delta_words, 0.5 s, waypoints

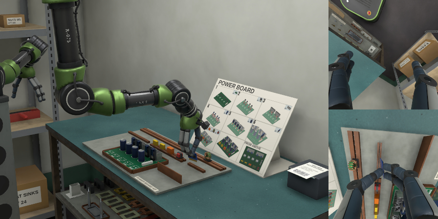R 96 576 1450, 1 100 -2, -71 0 -70, 0, tips 0 -8 145, 12 7 146, -12 7 146. L -602 479 1853, 0 100 0, -94 0 35, 126, tips 0 75 145, 12 -74 147, -12 -74 147. Base. Camera 654, 0 28 96, 100 0 0

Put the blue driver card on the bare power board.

R left 80 up 10 tipnear 4 ccw 41t500507497i500495498m500495498 L left 1 tipaway 0 B500500501
